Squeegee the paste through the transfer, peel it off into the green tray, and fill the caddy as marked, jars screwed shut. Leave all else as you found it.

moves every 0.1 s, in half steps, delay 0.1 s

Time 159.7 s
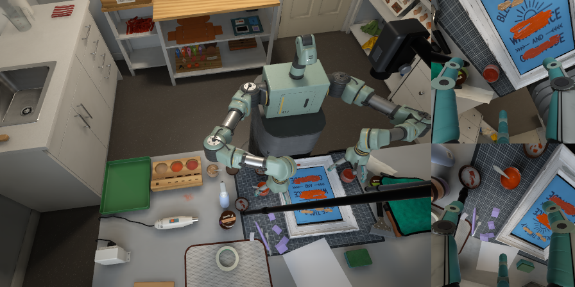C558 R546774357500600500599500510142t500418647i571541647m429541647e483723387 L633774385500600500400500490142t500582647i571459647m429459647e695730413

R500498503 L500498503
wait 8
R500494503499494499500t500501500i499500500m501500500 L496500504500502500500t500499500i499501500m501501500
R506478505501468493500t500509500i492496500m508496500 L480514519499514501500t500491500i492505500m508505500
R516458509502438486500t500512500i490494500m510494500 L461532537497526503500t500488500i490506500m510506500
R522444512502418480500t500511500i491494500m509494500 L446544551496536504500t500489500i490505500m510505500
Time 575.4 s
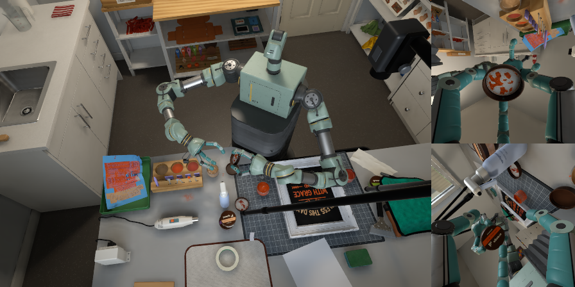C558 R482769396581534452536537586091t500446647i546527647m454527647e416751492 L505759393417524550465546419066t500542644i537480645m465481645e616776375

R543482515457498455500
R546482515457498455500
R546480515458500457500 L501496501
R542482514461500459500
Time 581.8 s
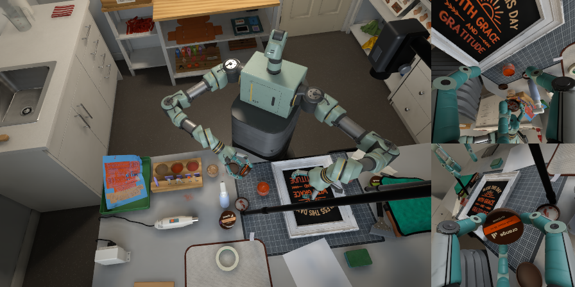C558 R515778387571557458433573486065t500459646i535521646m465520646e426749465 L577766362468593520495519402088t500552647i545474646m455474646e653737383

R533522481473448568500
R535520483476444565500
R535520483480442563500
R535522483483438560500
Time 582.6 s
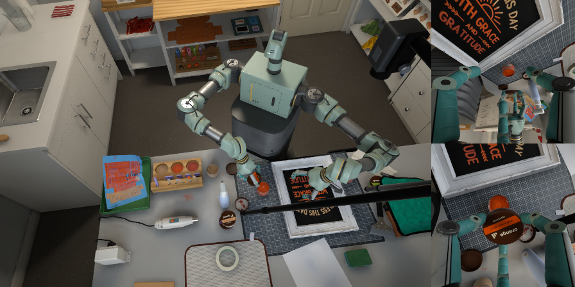C558 R527788379534592481440505420065t500459646i535521646m465520646e451723437 L577766362468593519495519402088t500552647i545474646m455474646e653737383

R533524481504426549500
R535524483508426545500
R535522483512426540500
R529518486511438532500
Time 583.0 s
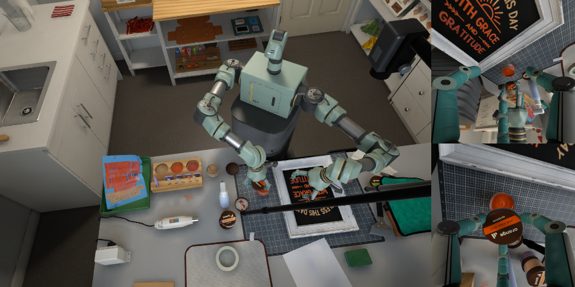C558 R532793376511599494483496402065t500459646i535521646m465520646e473716427 L577766362468593519495519402088t500552647i545474646m455474646e653737383

R518510492508462518500
R507504498503482508500
hold
hold
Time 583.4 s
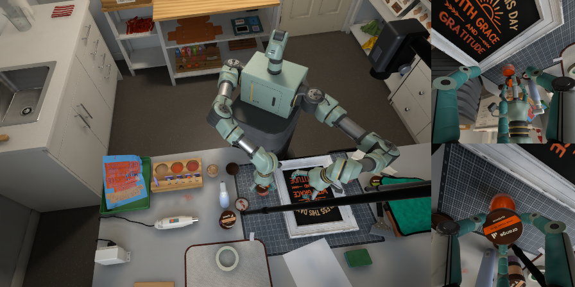C558 R535796374500600501506501400065t500459646i535521646m465520646e488716423 L577766362468593519495519402088t500552647i545474646m455474646e653737382

hold
hold
hold
hold
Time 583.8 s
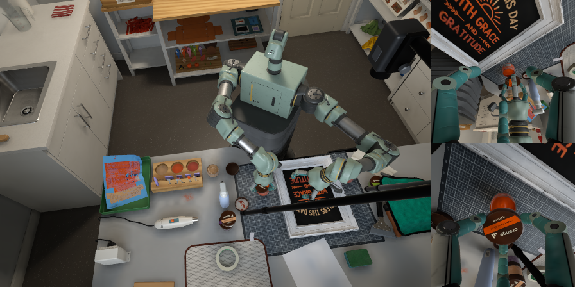C558 R535796374500600500507500400065t500459646i535521646m465520646e488716423 L577766362468593519495519402088t500552647i545474646m455474646e653737382

hold
hold
R499496504
R496496504
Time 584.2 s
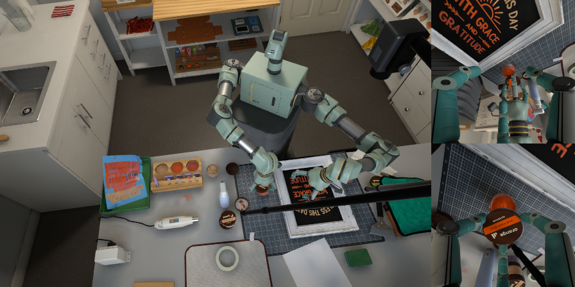C558 R535796374500600500507500400065t500459646i535521646m465520646e488716423 L577766362468593519495519402088t500552647i545474646m455474646e653737383

hold
hold
hold
R503512514486500498500t500530489i464477482m536481483
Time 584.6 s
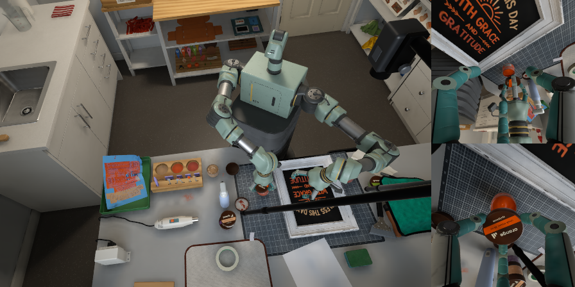C558 R535796374500600500507500400065t500459646i535521646m465520646e488716423 L577766362468593519495519402088t500552647i545474646m455474646e653737382

R507526525473500494500t500533487i461476479m539479480
R511536532463500490500i460475478m540478479
R513534531464500489500
R512530522476500491500
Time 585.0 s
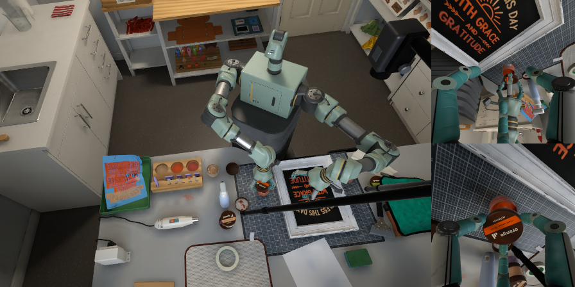C558 R536800377503599484506484401065t500460646i536521646m466521646e482716424 L577766362468593519495519402088t500552647i545474646m455474646e653737382

R508526510 L499498501
R504516496
R504506490501500501500
R502500489510500504500
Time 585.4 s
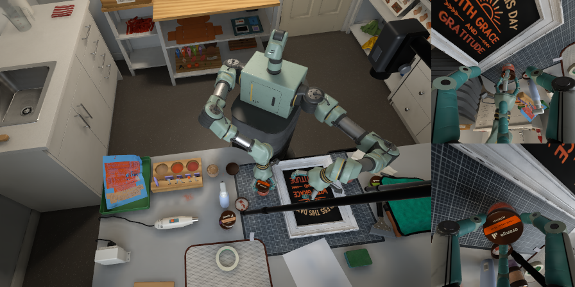C558 R538805378506597477506477403065t500460646i536520646m466521646e479718425 L577766362468593519495519402088t500552647i545474646m455474646e653737382

R501500490517500505500 L499496504
R501502493522500506500
R501504496523500505500
R499504499522500496500
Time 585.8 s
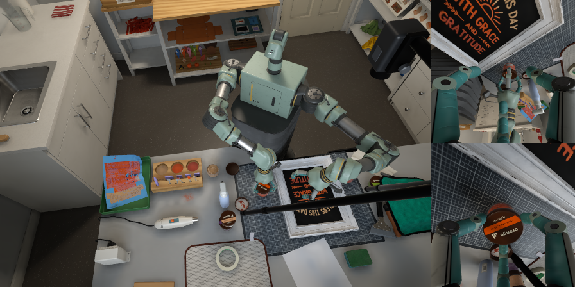C558 R538806376503599487506487401065t500460646i536520646m466521646e483720423 L577766362468593519495519402088t500552647i545474646m455474646e653737382

R496502499524500489500
R497502497525500493500
R501500499524500506500
R507500501515498519500
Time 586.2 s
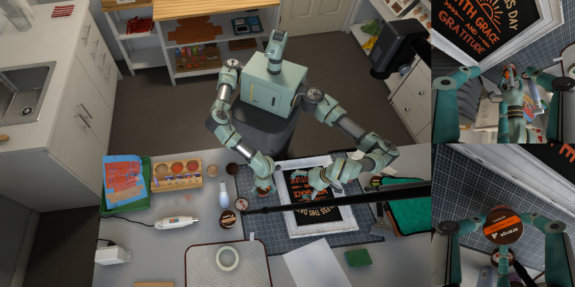C558 R538807376507600503506502400065t500460646i536520646m466521646e486724422 L577766362468593519495519402088t500552647i545474646m455474646e653737382

R507498504501498525500
R505498507485500522500
R500496508476500511500
R496496507476500494500i459476477m539477479
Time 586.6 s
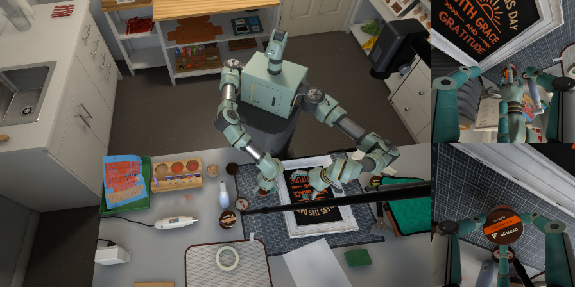C558 R539807376493600502506503400065t500460646i536520646m466521646e496723421 L577766362468593519495519402088t500552647i545474646m455474646e653737382

R495496506484500482500
R494498503498500485500
R497502500511500494500
R501504499514500499500
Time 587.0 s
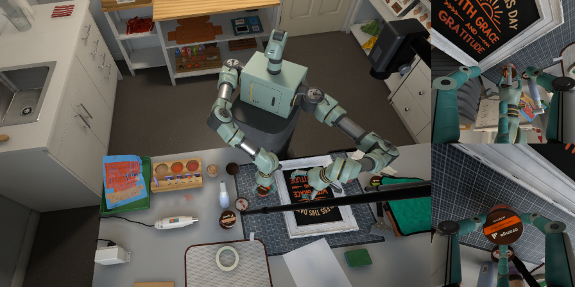C558 R538807376500600495506495400065t500460646i535521646m466520646e488721422 L577766362468593519495518402088t500552647i545474646m455474646e653737382

R504506501
R500506503
R499508504
hold
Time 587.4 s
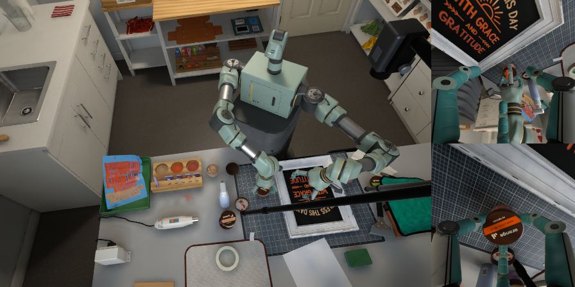C558 R538808376500600500506500400065t500460646i535521646m465520646e490723421 L577766362468593519495519402088t500552647i545474646m455474646e653737382

hold
hold
R500500506492500500500
R499492507484500499500
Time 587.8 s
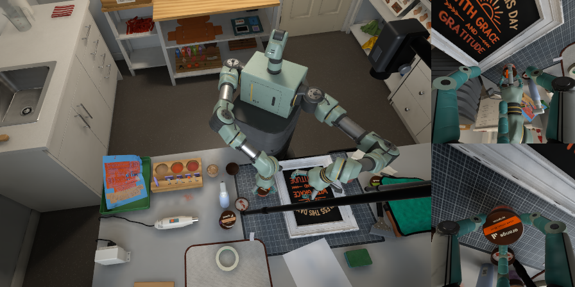C558 R538808376500600500506500400065t500460646i535521645m465520646e490723421 L577766362468593519495518402088t500552647i545474646m455474646e653737382

R497490506491500489500
R496492502505500483500
R496496499518500489500
R500496497524498503500
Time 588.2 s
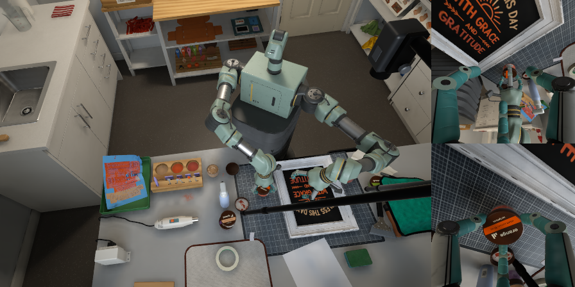C558 R538807376506600498506497400065t500460646i535521646m465520646e486723422 L577766362468593519495519402088t500552647i545474646m455474646e653737382

R506496500518498516500
R509496502505500524500
R505496507490500523500
R500496508478500515500
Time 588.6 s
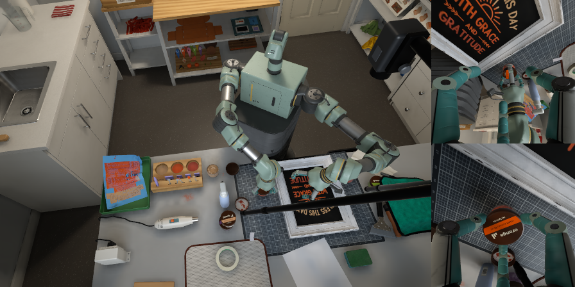C558 R539807375497600506506507400065t500460646i535521646m465520646e494724421 L577766362468593519495519402088t500552647i545474646m455474646e653737382

R495496509476500497500
R493496507481500483500
R492496503493500475500i461475479m541478479
R494496500507498477500
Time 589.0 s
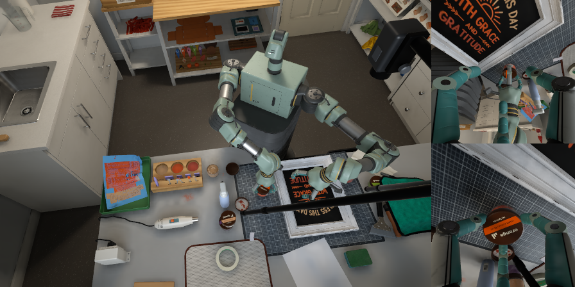C558 R538807376499600494506494400065t500460646i535521646m465520646e490720422 L577766362468593519495519402088t500552647i545474646m455474646e653737382

R500498500512498492500
R504500501512500508500
R506502503506500514500
R501504501
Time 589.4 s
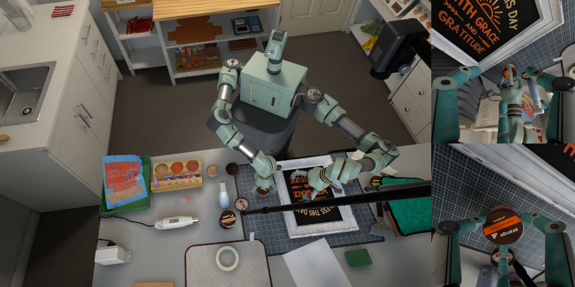C558 R538808376502600500506500400065t500460646i535521646m466520646e488723422 L577766362468593519495519402088t500552647i545474646m455474646e653737382

R499506501
R497508503
hold
hold
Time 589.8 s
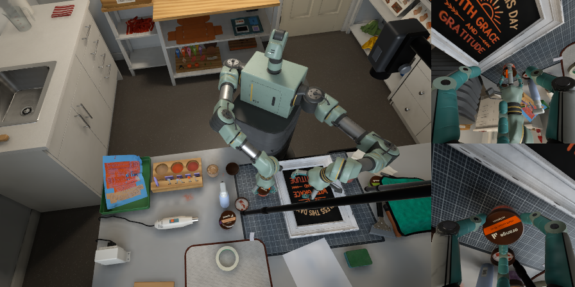C558 R538808376500600500506500400064t500460646i536520646m466520646e491723421 L577766362468593519495518402088t500552647i545474646m455474646e653737382

hold
R497500506490500499500
R499492507483500498500
R497490506490500491500
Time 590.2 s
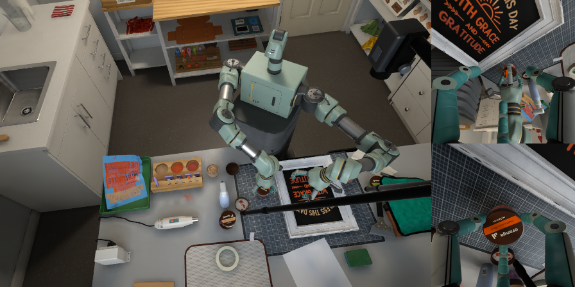C558 R538808376500600497506497400064t500460646i536520646m466520646e490723421 L577766362468593519495519402088t500552647i545474646m455474646e653737382

R496492502506500484500
R497496497521500489500i460476478m540478479
R500498497526500502500
R506496500518498516500
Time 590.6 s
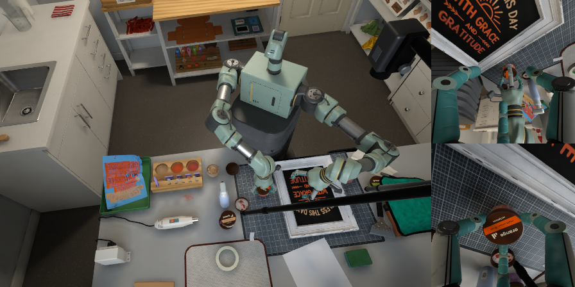C558 R538807376506600502506501400065t500460646i535521646m466520646e486723422 L577766362468593519495519402088t500552647i545474646m455474646e653737382

R507496504504498525500
R506496508488500522500
R500496508477500514500
R496496507476500497500
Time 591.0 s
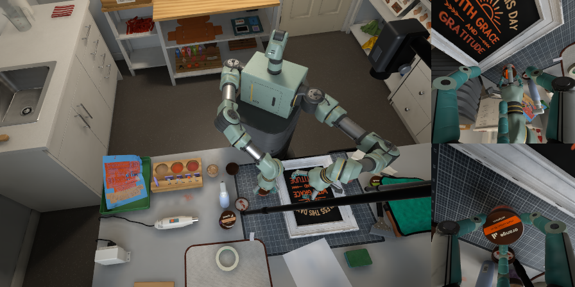C558 R539807376494600503506504400065t500460646i535521646m466521646e496722421 L577766362468593519495519402088t500552647i545474646m455474646e653737382

R493496507479500484500
R493496505495500476500
R496496502507500477500
R499498499512500492500
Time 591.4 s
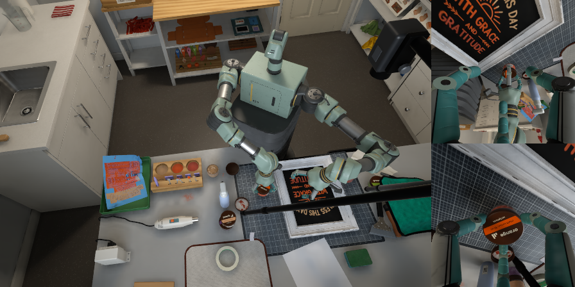C558 R538807376503600494506494400065t500460646i535521646m466520646e488720422 L577766362468593519495519402088t500552647i545474646m455474646e653737382

R503500500512500508500
R506502503506498514500
R503504503
R499506504
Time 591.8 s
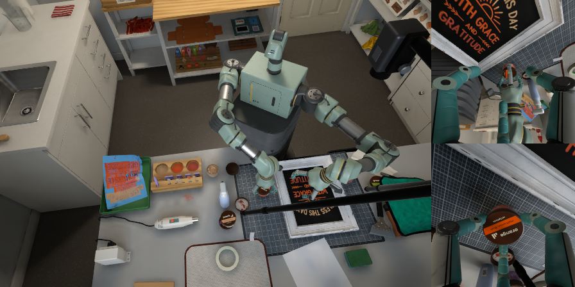C558 R539808376500600500506500400065t500460646i535521646m466520646e490722421 L577766362468593519495519402088t500552647i545474646m455474646e653737382

R497508503
hold
hold
hold
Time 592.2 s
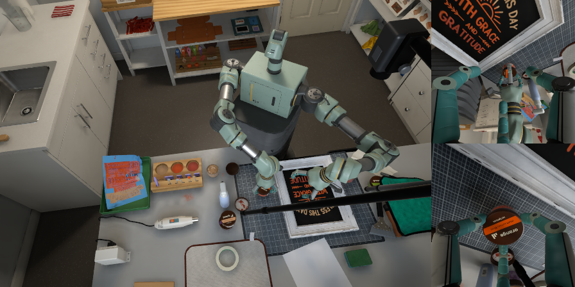C558 R539808376500600500507500400064t500460646i535521645m466520646e491723421 L577766362468593519495518402088t500552647i545474646m455474646e653737382

hold
R497516503
R500522503500508500500
R500524503500544500500
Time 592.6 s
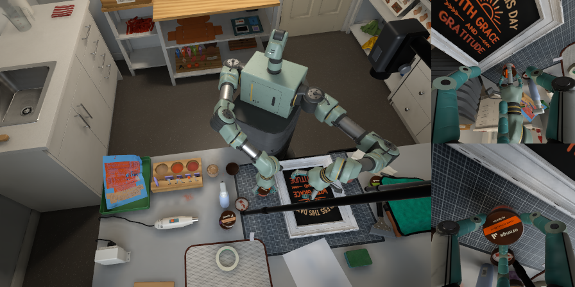C558 R539808376500600500506500400064t500460646i535520645m466520645e491723421 L577766362468593519495518402088t500552647i545474646m455474646e653737382

R500524503500586500500i460477479m539477479
R500522503500614500500
R500522503500624500500
R499522504500626500500
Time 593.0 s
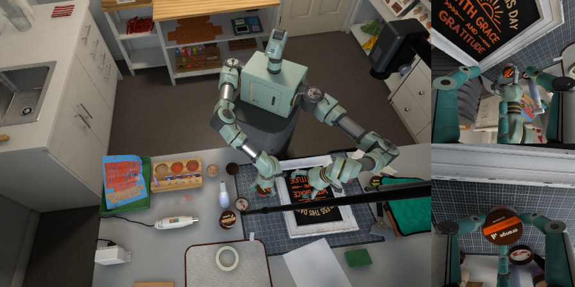C558 R539808376500600500457500410064t500460645i535520645m465519645e491723421 L577766362468593519495518402088t500552647i545474646m455474646e653737382

R499522504500628500500
R499522504500628500500
R500522503500628500500
R499522504500628500500
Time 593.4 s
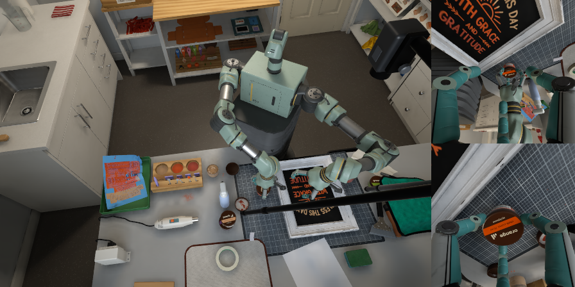C558 R539808376500600500406500467064t500460645i534521645m465520645e491724421 L577766362468593519495518402088t500552647i545474646m455474646e653737382

R499520504500628500500
R497520503500628500500
R497520503500626500500
R497520503500626500500
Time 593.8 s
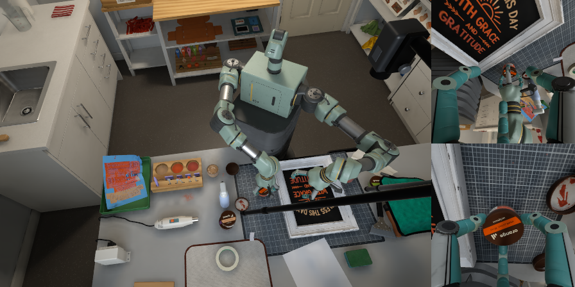C558 R539809376500600500410500544064t500460645i534521645m465520645e491725421 L577766362468593519495518402088t500552647i545474646m455474646e653737382

R499520504500628500500
R497520503500628500500
R497520503500628500500
R497520503500628500500
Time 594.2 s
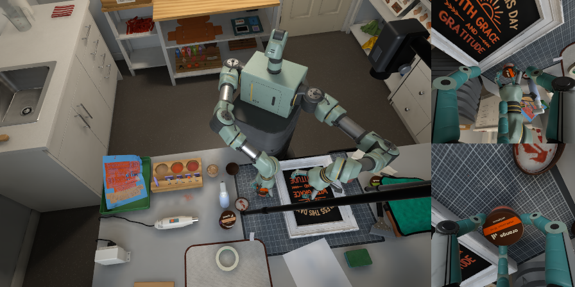C558 R539809376500600500467500594064t500460645i535521645m465520645e490725421 L577766362468593519495518402088t500552647i545474646m455474646e653737382

R497520503500628500500
R497524503500628500500
R497528503500626500500
R499532504501626501500
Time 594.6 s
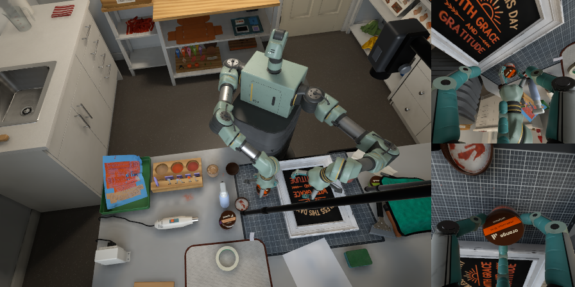C558 R539809376500600500544500590064t500460645i535521645m466520645e490727421 L577766362468593519495518402088t500552647i545474646m455474646e653737382

R497534506501628501500
R497538506501628501500
R497542506500628500500
R497544506501628499500
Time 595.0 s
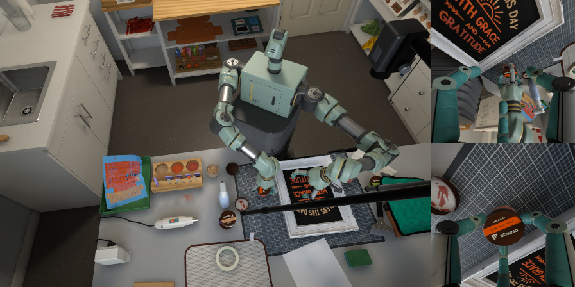C558 R539809375500600499594501533064t500460645i537520644m467521644e490728421 L577765362468593519495518402088t500552647i545474646m455474646e653737382

R496544507501628499500
R498542509503630500500i456480481m534474482
R501542511503624500500
R503542511501588499500
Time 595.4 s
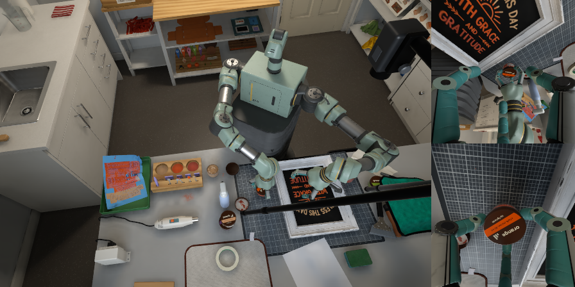C558 R538810375499600500591501459065t500459645i543514644m474524643e489730421 L577766362468593519495518402088t500552647i545474646m455474646e652737382

R505542510499548499500
hold
hold
hold
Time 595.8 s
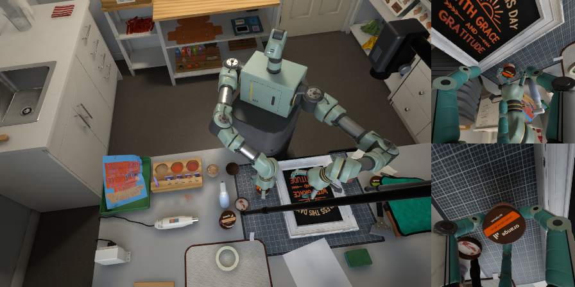C558 R538810375499600500577501436065t500458645i544512643m475524643e489731421 L577765362468593519495518402088t500552647i545474646m455474646e653737382

hold
hold
hold
hold
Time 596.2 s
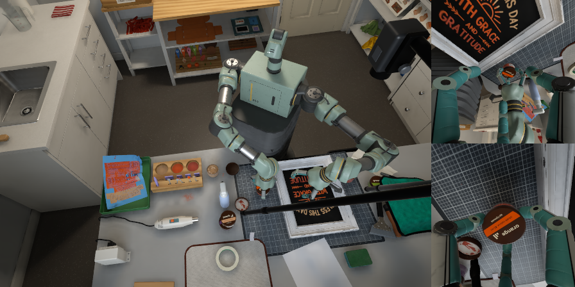C558 R538810375499600500577501436065t500458645i544512643m475524643e489731421 L577766362468593519495518402088t500552647i545474646m455474646e653737382

hold
R502518507i452486482m528474484
R500494506
R500466503
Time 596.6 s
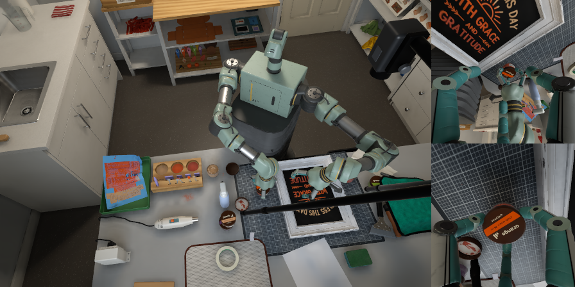C558 R538809375500600501577501436065t500458645i543513644m474524643e489731421 L577766362468593519495518402088t500552647i545474646m455474646e653737382

R497440500t500533489i454483482m530476483
R494418503t500531489i458479481m534477480
R491416510500500500500i461477482m537478480 L492498512497502500500
R475428518500490500500i462476482m538479479 L464514527493514499500
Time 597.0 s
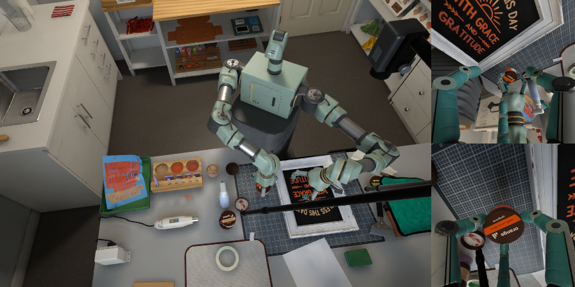C558 R538799375500600500575500434065t500460645i538518645m469521646e487725421 L577766362468593519495519402088t500552647i545474646m455474646e653737382

R456444525500478500500 L431532546486528498500
R427462539500462500500 L402544560481540494500
R403476550500452500500 L393548565478542494500
R391484558501446499500t500531490i460477481m536479480 L391550569481544494500
